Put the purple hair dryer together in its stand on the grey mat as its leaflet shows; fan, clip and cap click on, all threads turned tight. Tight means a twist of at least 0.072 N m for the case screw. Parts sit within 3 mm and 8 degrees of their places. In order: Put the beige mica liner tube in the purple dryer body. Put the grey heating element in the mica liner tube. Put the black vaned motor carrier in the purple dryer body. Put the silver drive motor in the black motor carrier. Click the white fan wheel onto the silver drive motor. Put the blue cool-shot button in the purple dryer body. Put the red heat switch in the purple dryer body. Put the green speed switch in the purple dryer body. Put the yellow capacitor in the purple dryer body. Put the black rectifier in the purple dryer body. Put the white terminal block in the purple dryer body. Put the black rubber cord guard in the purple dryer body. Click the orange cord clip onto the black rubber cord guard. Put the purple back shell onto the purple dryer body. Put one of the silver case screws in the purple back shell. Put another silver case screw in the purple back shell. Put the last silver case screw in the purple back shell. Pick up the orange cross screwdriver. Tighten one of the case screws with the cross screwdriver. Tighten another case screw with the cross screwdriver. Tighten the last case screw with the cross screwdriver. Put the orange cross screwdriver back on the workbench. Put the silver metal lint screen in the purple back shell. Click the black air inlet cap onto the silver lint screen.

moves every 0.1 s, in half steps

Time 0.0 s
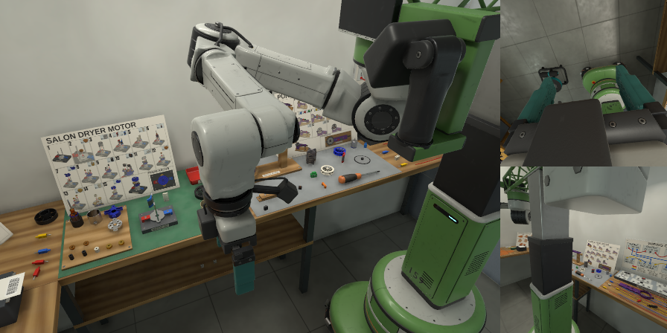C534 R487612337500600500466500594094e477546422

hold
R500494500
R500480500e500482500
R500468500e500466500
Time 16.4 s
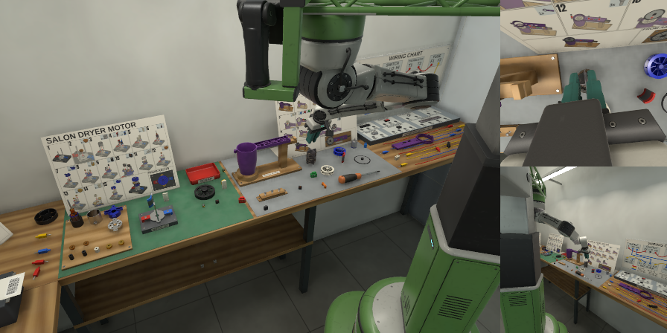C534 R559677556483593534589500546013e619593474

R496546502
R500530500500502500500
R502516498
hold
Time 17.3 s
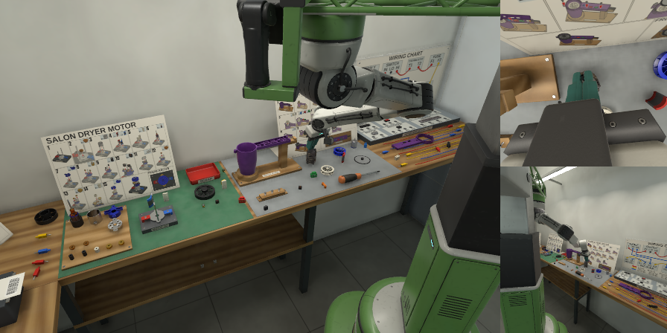C534 R558685556484593534590500544001e617598474

hold
hold
R500500500
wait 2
R500470500
R500438500
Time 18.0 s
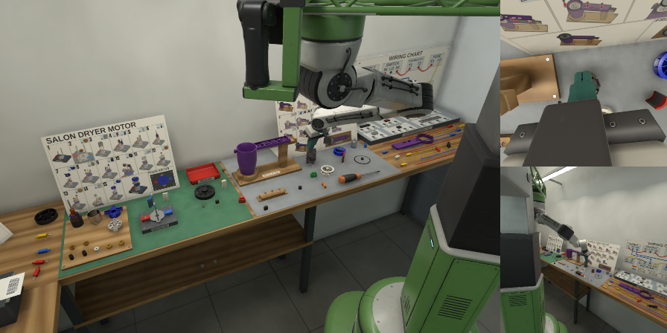C534 R558683556483593534590500544000e618597474

R502410500500502500500e520436504
R500396500e520424504
R490388498500502500500e516426504
R476392492e510432506
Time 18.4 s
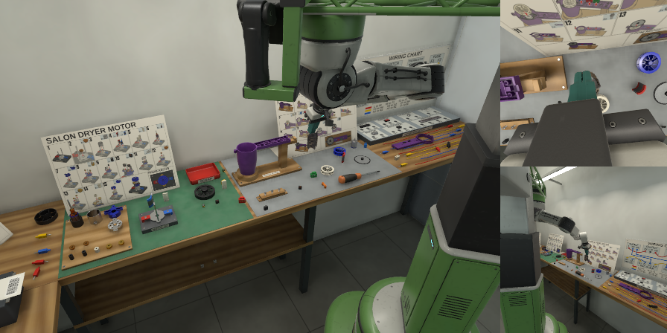C534 R558662556484593534590500543000e622583474

R452408483498502500500e500448516
R427426475e491464528
R409444470500502500500e481478540
R403458466
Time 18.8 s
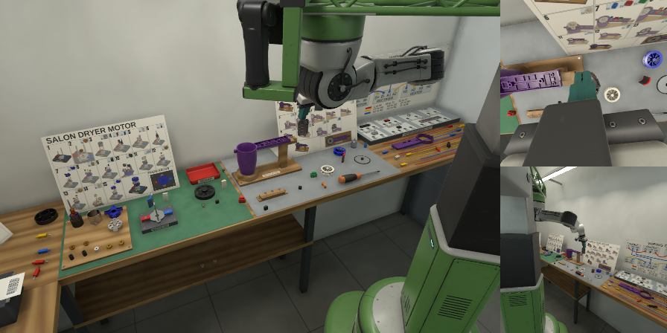C534 R544645551484593534591500541000e620575479

R399468464500502500500
R395476462
R393482462
R393490462500502500500e439512571
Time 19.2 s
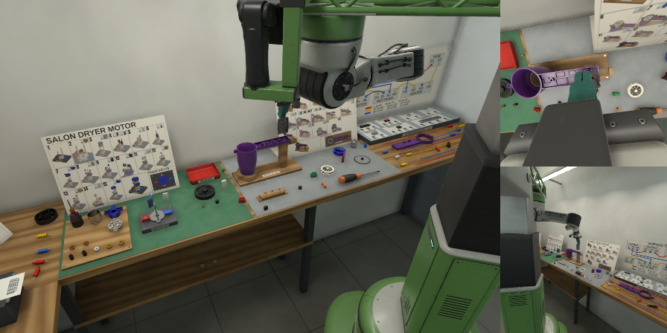C534 R522640543485593534591500541000e611577492

R393494462e429512573
R395498462500502502500e421518570
R395506462e411528566
R399512464500502500500e407528562
